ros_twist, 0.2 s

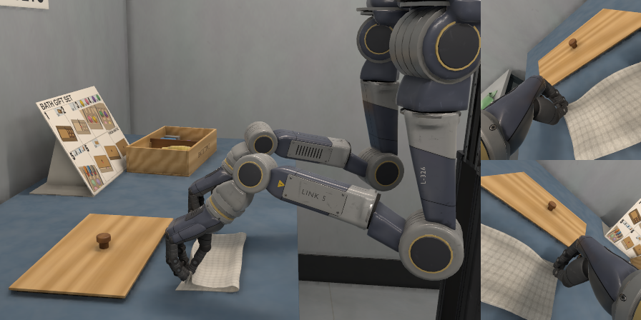R 467 -106 36, 6 5 -100, 100 2 6, 0, tips 16 33 123, 21 46 124, 6 48 126, -13 47 122, -28 49 109. L 461 112 36, 6 -5 -100, -100 -2 -6, 0, tips 15 -39 123, 22 -49 125, 6 -46 125, -13 -47 122, -27 -49 109. Base. Camera 286 958 475, 9 -96 -26, -100 -10 2

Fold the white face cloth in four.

right_twist: {linear: {x: -0.013, y: 0.001, z: -0.030}, angular: {x: 0.02, y: 0.06, z: 0.00}}
right_gripper: {position: 0.000}
right_thumb: {thumb_x: 0.000, thumb_y: 0.000, thumb_z: 0.000}
right_index: {index_x: 0.000, index_y: 0.000, index_z: 0.000}
right_middle: {middle_x: 0.000, middle_y: 0.000, middle_z: 0.000}
right_ring: {ring_x: 0.000, ring_y: 0.000, ring_z: 0.000}
right_little: {little_x: 0.000, little_y: 0.000, little_z: 0.000}
left_twist: {linear: {x: -0.011, y: -0.002, z: -0.034}, angular: {x: -0.03, y: 0.09, z: 0.00}}
left_gripper: {position: 0.000}
left_thumb: {thumb_x: 0.000, thumb_y: 0.000, thumb_z: 0.000}
left_index: {index_x: 0.000, index_y: 0.000, index_z: 0.000}
left_middle: {middle_x: 0.000, middle_y: 0.000, middle_z: 0.000}
left_ring: {ring_x: 0.000, ring_y: 0.000, ring_z: 0.000}
left_little: {little_x: 0.000, little_y: 0.000, little_z: 0.000}
cmd_vel: {linear: {x: 0.000, y: 0.000}, angular: {z: 0.00}}
